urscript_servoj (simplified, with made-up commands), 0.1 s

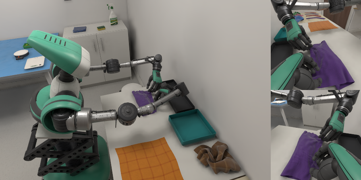R joints 102 11 -63 33 109 -105 -47, 613 -75 49, -53 0 -85, 8 99 -6, 21, tips 15 29 124, 21 65 125, 4 65 125, -13 65 122, -28 67 109. L joints 97 11 -47 36 95 -108 -46, 612 81 44, -53 -1 -85, -9 99 4, 20, tips 15 -29 124, 21 -64 125, 4 -64 125, -13 -65 121, -28 -67 110. Torso joints 88. Base. Camera 333 -831 802, 15 77 -63, 97 -24 -5
right: servoj([1.7849, 0.1995, -1.0941, 0.5680, 1.8948, -1.8256, -0.8246])
right: rq_move(200)
right: set_thumb([0.015, 0.029, 0.124])
right: set_index([0.021, 0.065, 0.125])
right: set_middle([0.004, 0.065, 0.125])
right: set_ring([-0.013, 0.065, 0.122])
right: set_little([-0.028, 0.067, 0.109])
left: servoj([1.6863, 0.1936, -0.8219, 0.6303, 1.6561, -1.8826, -0.7956])
left: rq_move(203)
left: set_thumb([0.015, -0.029, 0.124])
left: set_index([0.021, -0.064, 0.125])
left: set_middle([0.004, -0.064, 0.125])
left: set_ring([-0.013, -0.065, 0.121])
left: set_little([-0.028, -0.067, 0.110])
set_torso([0.088])
set_base([0.000, 0.000, 0.0000])

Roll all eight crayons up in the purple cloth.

right: servoj([1.7837, 0.2037, -1.0931, 0.5743, 1.8933, -1.8233, -0.8253])
right: rq_move(197)
right: set_thumb([0.015, 0.027, 0.124])
right: set_middle([0.004, 0.066, 0.125])
right: set_ring([-0.013, 0.067, 0.122])
right: set_little([-0.028, 0.069, 0.109])
left: servoj([1.6891, 0.1945, -0.8214, 0.6273, 1.6559, -1.8855, -0.7976])
left: rq_move(200)
left: set_thumb([0.015, -0.028, 0.124])
left: set_index([0.021, -0.065, 0.125])
left: set_middle([0.004, -0.065, 0.125])
left: set_ring([-0.013, -0.066, 0.121])
left: set_little([-0.027, -0.068, 0.110])
